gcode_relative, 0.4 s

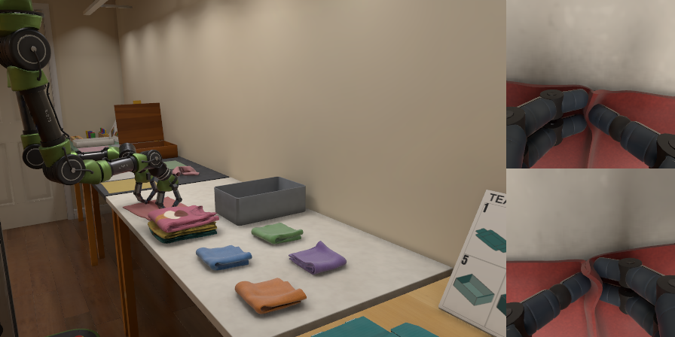R 541 -43 15, 0 -1 -100, -99 -16 0, 2, tips 0 -8 140, 12 11 143, -12 10 143. L 502 163 15, 0 0 -100, 98 19 0, 0, tips 0 7 139, 12 -10 143, -12 -10 143. Base. Camera 57 -1664 538, 47 86 -21, 88 -48 -3

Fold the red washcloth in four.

T1 G91 G1 X0.0 Y0.0 Z0.0 A0.0 B0.0 C0.0 S20.3
T1 M100 (thumb) 0.0 -17.7 8.1
T1 M100 (index) 0.0 12.6 5.1
T1 M100 (middle) 0.0 13.0 5.0
T2 G91 G1 X0.0 Y0.0 Z0.0 A0.0 B0.0 C0.0 S14.3
T2 M100 (thumb) 0.0 12.8 5.8
T2 M100 (index) 0.0 -9.9 3.9
T2 M100 (middle) 0.0 -10.6 4.0
